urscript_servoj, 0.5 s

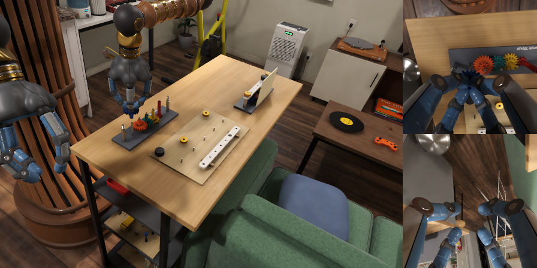R joints 80 76 -73 135 58 -99 34, 612 -436 249, 54 -19 -82, 84 23 49, 49, tips 0 -35 179, 34 0 179, 0 34 179, -34 0 179. L joints 22 91 -90 118 93 -89 43, 509 -47 152, -2 -1 -100, -61 80 1, 8, tips 0 14 179, 15 0 179, 0 -14 179, -13 0 179. Torso joints 328. Camera 1039 -658 703, -30 71 -64, 88 47 11
servoj([1.3929, 1.3192, -1.2736, 2.3647, 1.0067, -1.7298, 0.5916]) # right
rq_move(191) # right
set_thumb([0.000, -0.035, 0.179]) # right
set_index([0.034, 0.000, 0.179]) # right
set_middle([0.000, 0.034, 0.179]) # right
set_ring([-0.034, 0.000, 0.179]) # right
servoj([0.3886, 1.5958, -1.5624, 2.0565, 1.6159, -1.5560, 0.7486]) # left
rq_move(245) # left
set_thumb([0.000, 0.014, 0.179]) # left
set_index([0.015, 0.000, 0.179]) # left
set_middle([0.000, -0.014, 0.179]) # left
set_ring([-0.013, 0.000, 0.179]) # left
set_torso([0.328])

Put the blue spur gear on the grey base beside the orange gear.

servoj([0.3858, 1.5753, -1.5852, 2.0527, 1.5889, -1.5473, 0.7219]) # left
rq_move(255) # left
set_thumb([0.000, 0.006, 0.175]) # left
set_index([0.002, 0.000, 0.172]) # left
set_middle([0.000, -0.001, 0.172]) # left
set_ring([0.000, -0.002, 0.172]) # left
